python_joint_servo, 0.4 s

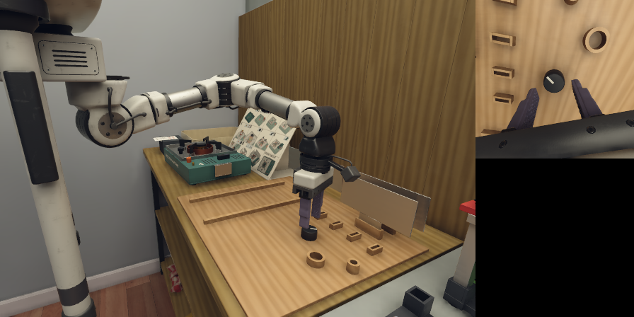R joints -7 102 97 105 80 80 -20, 593 -348 911, 0 0 -100, -97 -24 0, 51. Torso joints 638. Base. Camera 139 -685 1217, 56 78 -29, 81 -58 1
arm.servo_j([-0.128, 1.781, 1.695, 1.828, 1.395, 1.396, -0.346])
arm.gripper.move(0.051)
torso.move(0.638)
base.move(0.000, 0.000, 0.000)

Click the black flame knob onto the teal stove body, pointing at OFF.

arm.servo_j([-0.125, 1.760, 1.714, 1.821, 1.412, 1.387, -0.342])
